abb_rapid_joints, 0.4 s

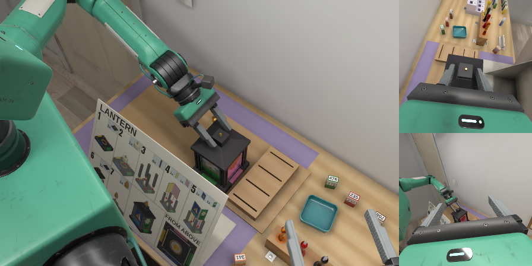R joints -3 44 43 133 -58 72 -30, 394 -330 472, 47 88 -7, 88 -47 1, 110. L joints 80 49 -103 128 -119 32 13, 459 40 190, 20 -70 -69, -96 -27 -1, 52. Torso joints 695. Camera 145 -396 1035, 28 47 -84, 82 -57 -5
T_ROB_R: MoveAbsJ [-3.4,43.7,43.2,133.2,-58.5,71.6,-29.8], vmax, fine, tool0;
T_ROB_R: g_MoveTo 110.0;
T_ROB_L: MoveAbsJ [79.6,49.0,-103.4,127.5,-119.1,31.9,13.4], vmax, fine, tool0;
T_ROB_L: g_MoveTo 52.5;
Set_torso [694.9];

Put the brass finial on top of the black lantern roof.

T_ROB_R: MoveAbsJ [-3.4,43.8,43.1,133.1,-58.5,71.5,-29.8], vmax, fine, tool0;
T_ROB_L: MoveAbsJ [86.4,56.1,-105.3,131.3,-112.7,39.2,13.3], vmax, fine, tool0;
T_ROB_L: g_MoveTo 48.5;
